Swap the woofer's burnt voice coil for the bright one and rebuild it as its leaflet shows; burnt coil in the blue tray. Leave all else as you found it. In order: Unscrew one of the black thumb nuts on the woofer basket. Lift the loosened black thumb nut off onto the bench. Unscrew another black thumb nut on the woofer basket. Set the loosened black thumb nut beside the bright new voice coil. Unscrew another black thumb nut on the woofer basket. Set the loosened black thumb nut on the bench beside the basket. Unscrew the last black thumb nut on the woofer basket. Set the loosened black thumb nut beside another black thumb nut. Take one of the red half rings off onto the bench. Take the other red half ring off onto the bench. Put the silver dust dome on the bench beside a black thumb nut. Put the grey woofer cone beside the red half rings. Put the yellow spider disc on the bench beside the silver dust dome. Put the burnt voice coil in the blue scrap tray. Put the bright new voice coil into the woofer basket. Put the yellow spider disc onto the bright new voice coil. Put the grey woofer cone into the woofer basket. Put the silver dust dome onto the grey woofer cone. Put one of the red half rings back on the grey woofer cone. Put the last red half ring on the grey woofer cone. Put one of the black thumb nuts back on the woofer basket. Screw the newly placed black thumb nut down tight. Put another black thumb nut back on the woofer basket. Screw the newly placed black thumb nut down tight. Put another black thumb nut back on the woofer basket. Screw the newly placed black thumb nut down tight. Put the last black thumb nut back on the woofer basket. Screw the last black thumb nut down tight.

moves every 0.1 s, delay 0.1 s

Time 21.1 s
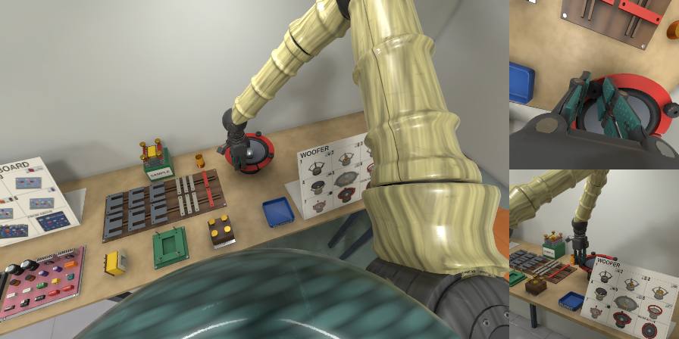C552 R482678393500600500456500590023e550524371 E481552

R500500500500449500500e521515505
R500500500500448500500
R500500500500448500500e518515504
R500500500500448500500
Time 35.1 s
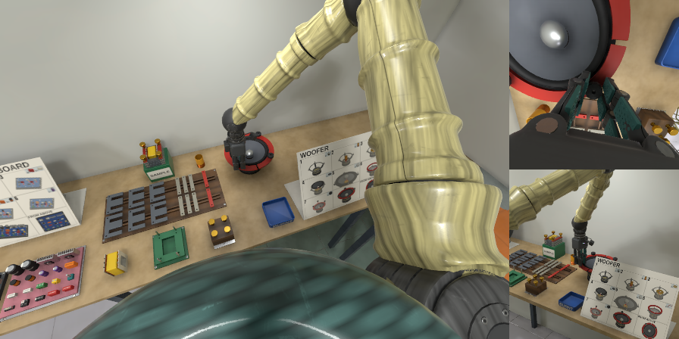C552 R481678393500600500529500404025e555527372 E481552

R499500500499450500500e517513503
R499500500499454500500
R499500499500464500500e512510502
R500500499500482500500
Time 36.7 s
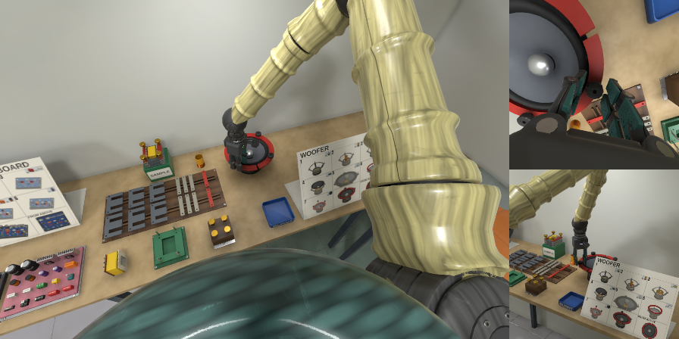C552 R481678393500600500444500417037e545521370 E481552

R499499500500555500500
R499500499500555501500
R500500500500554500500e468486490
R500499500500554500500
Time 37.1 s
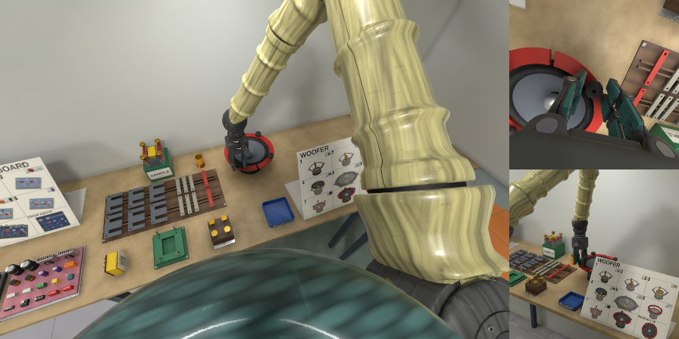C552 R481678393500600500401500486037e531514365 E481552

R500500499500555500500
R500500499500554500500e470492488
R499499500500554500500
R500499500500553500500
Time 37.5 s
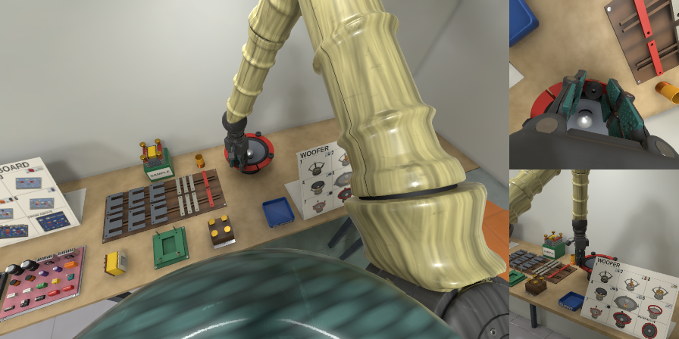C552 R481677393500600500417500556037e521511361 E481552

R500500500500549500500
R499500499500541500482
R500499500500511500500
R500499500500475500500e516501507
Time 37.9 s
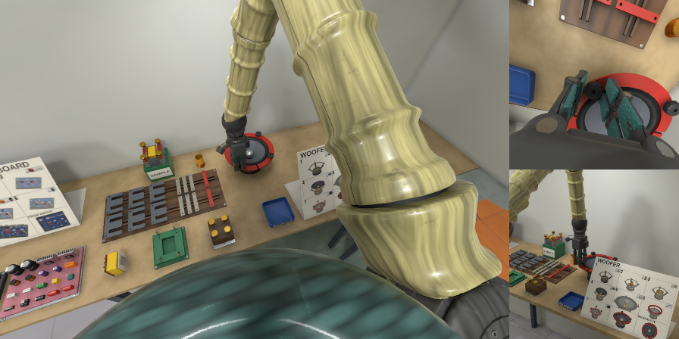C552 R481677393500600500468500595026e509509356 E481552

R501500501500454500500
R501500501500447500500
R500500501500445500492e533507513
R500500501500444500500
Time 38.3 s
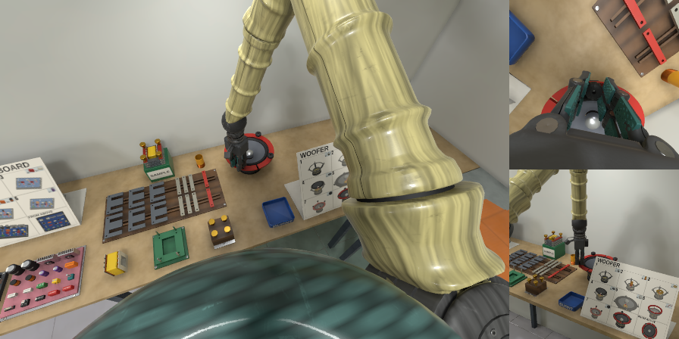C552 R481678393500600500411500545025e521511362 E481552

R500500502500444500500
R500500502500444500500e537513513
R500500502500444500500
R500500502500444500500e537516512
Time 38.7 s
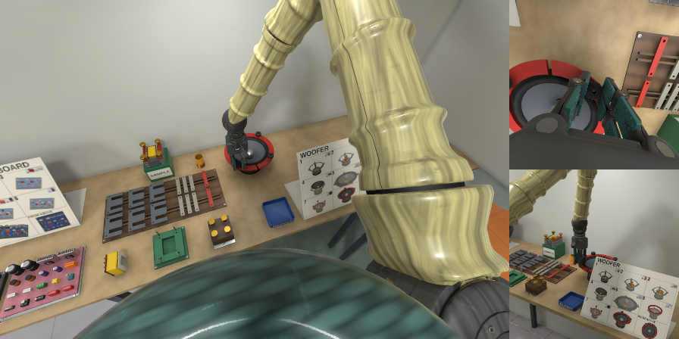C552 R481677393500600500403500474025e532514366 E481552

R500500502501444500500e536518511
R499500501501444500500
R499500501500444500500
R499500501500445500500e527518507
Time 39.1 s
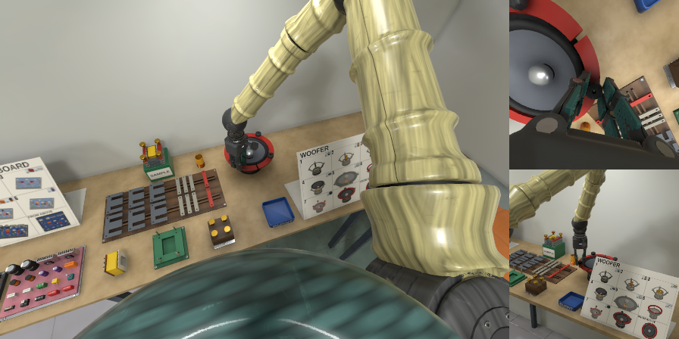C552 R481677393500600500455500411025e546521370 E481552

R499500501500446500500
R499500501500447501500e523516505
R499500500500447501500e521516505
R500500500500447500500e519515504
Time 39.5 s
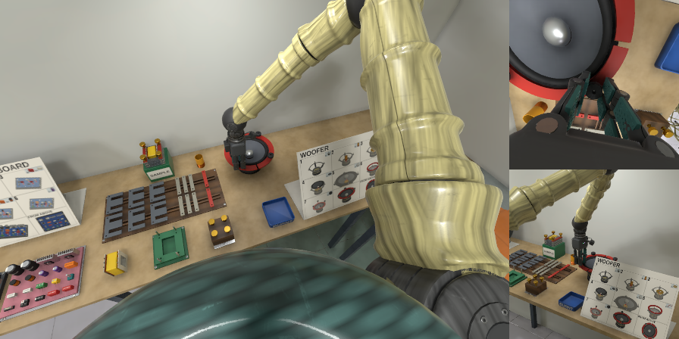C552 R481677393500600500534500406025e556528373 E481552

R500500500500451500500
R500500500500456500512e513511502
R500500500500482500500
R500500500500518500500
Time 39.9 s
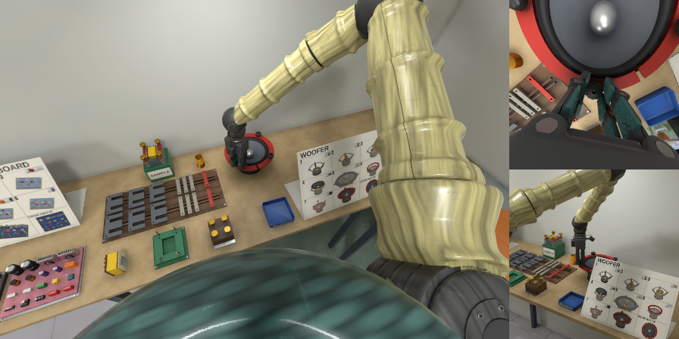C552 R481678393500600500586500448029e563534374 E481552

R499499499500542500500e490491498
R499499499500550500500
R500500499500552500500e485487497
R500500500500552500500
